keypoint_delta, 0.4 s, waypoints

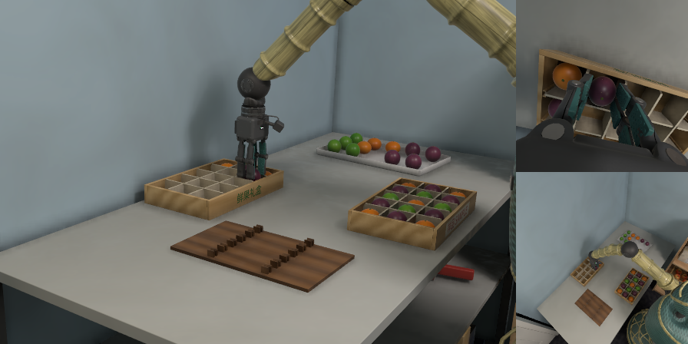R -3 471 1672, 0 100 0, -55 0 -84, 42. Base. Camera 1321, 1 28 96, 100 -3 0

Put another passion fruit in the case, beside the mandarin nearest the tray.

R500500501509500513490500485
